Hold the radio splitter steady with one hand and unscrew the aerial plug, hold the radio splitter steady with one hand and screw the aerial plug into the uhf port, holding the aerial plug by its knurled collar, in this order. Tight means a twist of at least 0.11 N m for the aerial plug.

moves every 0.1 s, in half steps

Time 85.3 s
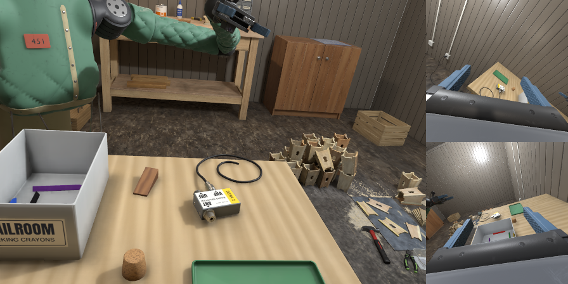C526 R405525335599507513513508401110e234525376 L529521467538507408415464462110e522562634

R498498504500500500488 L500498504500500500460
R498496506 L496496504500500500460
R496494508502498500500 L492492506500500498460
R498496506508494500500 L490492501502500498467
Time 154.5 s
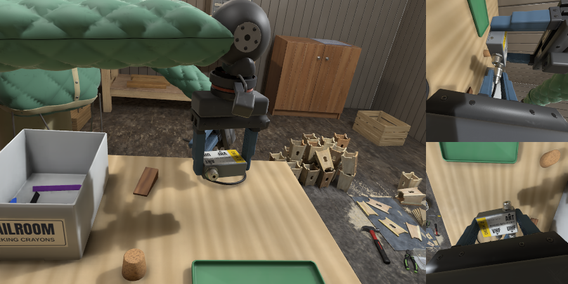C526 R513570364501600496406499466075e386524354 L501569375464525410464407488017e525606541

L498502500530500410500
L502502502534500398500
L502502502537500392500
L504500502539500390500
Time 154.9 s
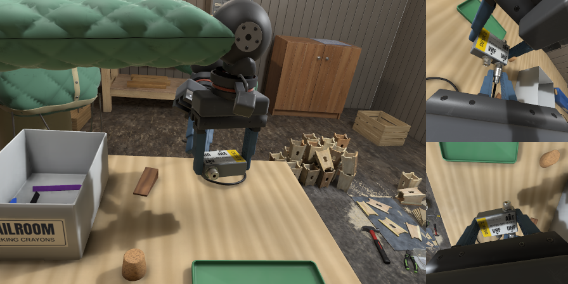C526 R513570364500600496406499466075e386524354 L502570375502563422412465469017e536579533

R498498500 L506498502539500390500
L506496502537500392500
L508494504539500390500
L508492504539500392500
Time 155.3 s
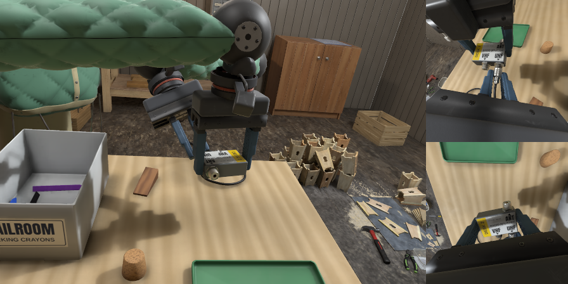C526 R513570364501600496406500467075e386524354 L503570376555559441417548470017e537555517

L506490502536500400500
L504490502529500424500
L504492502517500453510
L504494504502500492508
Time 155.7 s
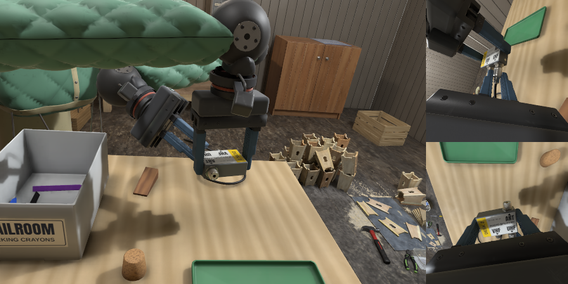C526 R513570364501600496405500468075e386524354 L504569376579535450451585481022e533540506

R498500504 L502498504490500529500e505540516
L496504502478502565500
L494504500468502590500
L492504500464502604500
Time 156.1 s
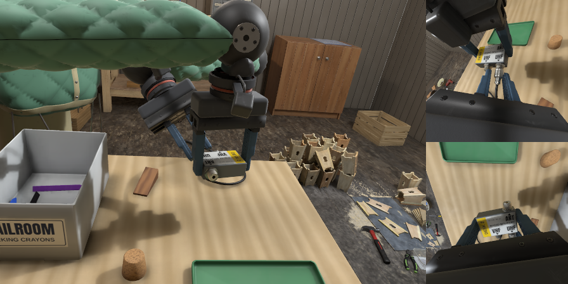C526 R513570364501600496406500467075e386524354 L504570376553561441416544470025e536551514

L490500499461502610500
R498494502 L490498499461502610500
L490496499461502612500
L490496497461502610500e476632563
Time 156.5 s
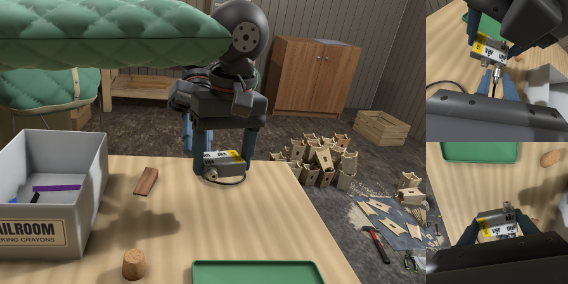C526 R513570364501600496406500466075e386524354 L502570375499563422413461470025e537573530

R498496500 L490494497459502612500e461644554
L490492497461500608500
L492490500464500602500
L496492500469500580500
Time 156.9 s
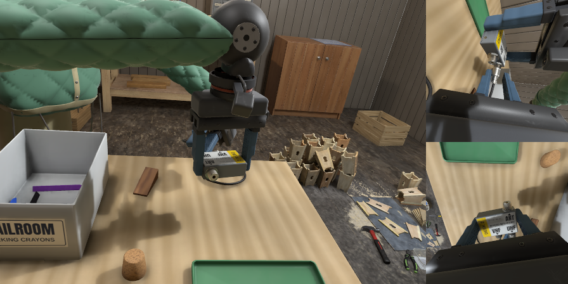C526 R513570364501600496406500466075e386525354 L501569375464524410466407488025e528601540

L498492500479500553500
L498494500488500527500
R498496502
hold
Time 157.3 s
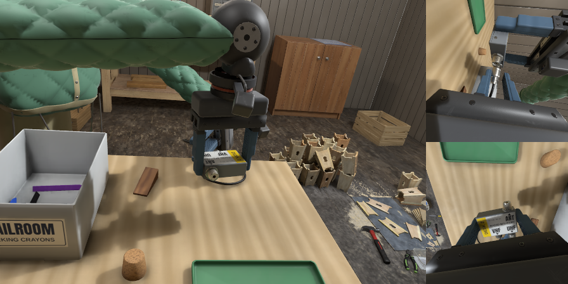C526 R513570364501600496406500466075e386525354 L501568375461511409483402495025e522611541

L498498502
L498498502502500498485
L498498500507500484500
L496498500512500465500
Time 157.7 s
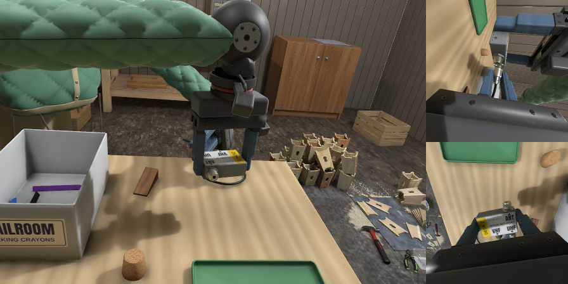C526 R513570364501600496406500466075e386525354 L501569375462518409475404492017e523609541

L496498502522500435500
L498502502530500410500
L502500502534500396500
L502500502539500390504
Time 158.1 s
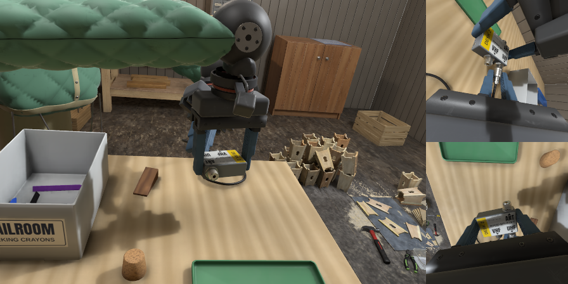C526 R513570364500600496406499466075e386524354 L501570375489556418421445473017e534586536

L504500502539500390500
R498498500 L506498502537500392500
L506496502539500392500
L508492502539500392500
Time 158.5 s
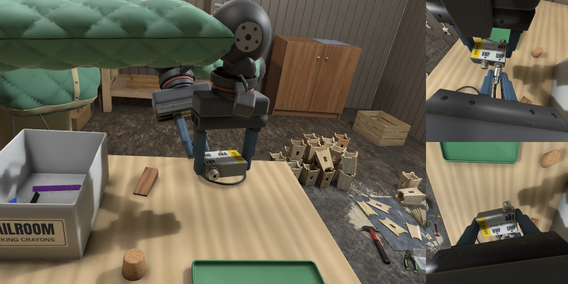C526 R513570364501600496406499466075e386524354 L503571375543565437410529468017e538560522

L506492504539500392500
R496498502 L506490504534500402500
L504490502529500424500e479446443
L504490502517500455510
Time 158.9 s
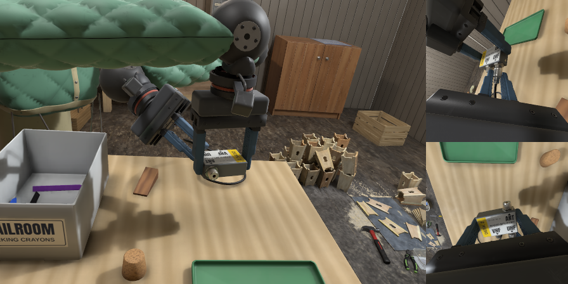C526 R513570364501600496406500467075e386524354 L504570376578538449447583481017e534542507

L504494502502500492508
L500500502492500528500
R500496504 L496504502478502565500
L492504500468502592500
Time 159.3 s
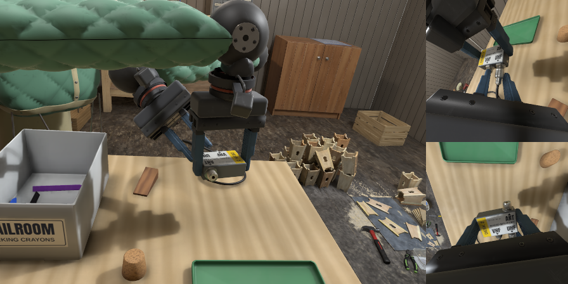C526 R513570364501600496406500467075e386525354 L504570376564553445426562474026e535546510

L492502502463502606500
L492500500461502610500
L490500499459502612500
L488496499459502614500
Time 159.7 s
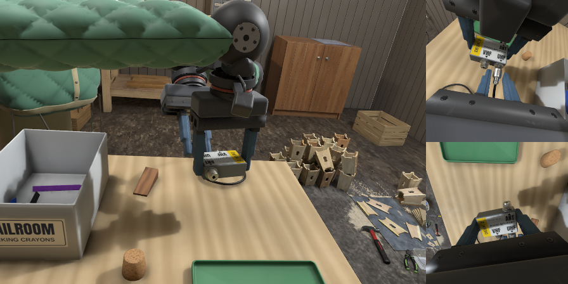C526 R513570364501600496406500467075e386525354 L502570375512567426407481468025e537567526

R498496500 L490494499461502612500
L492492498461502612500e463638552
L492490498461500608500
L494490500462500602500
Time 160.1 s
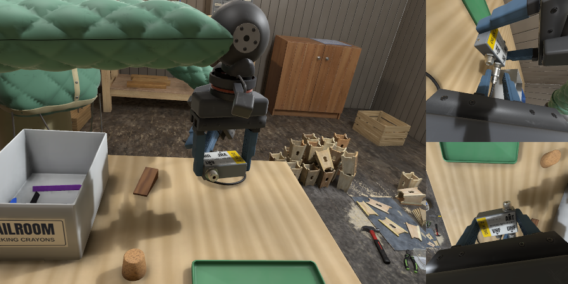C526 R513570364501600496406500466075e386525354 L501569375468535412452414483026e531593538

R496494502 L496490500469500580500
L498494500481500549485
L498496500495500510500
R498496500 L496500500508500472500
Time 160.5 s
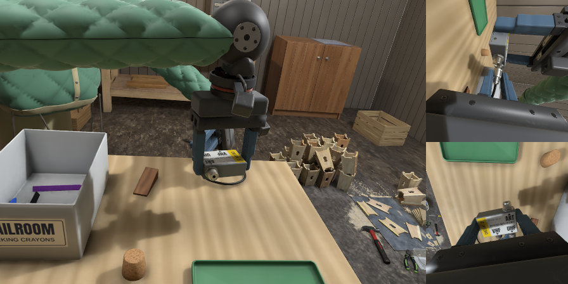C526 R513570364501600496406500466075e386525354 L501569375462518409474404492017e524608541

L496496500520500437500
L498502502531500412500
L500502502537498394500
L502502502537500390500
